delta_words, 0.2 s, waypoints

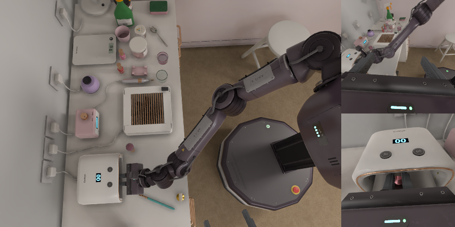R -223 1023 37, -92 39 -5, -5 0 100, 15. L 156 780 -78, -28 37 88, 95 21 22, 110. Camera 1060, 0 96 29, 100 0 0

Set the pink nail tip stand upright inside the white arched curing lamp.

R left 15 down 8 near 1 tipaway 0 close 5 L right 0 tipaway 0
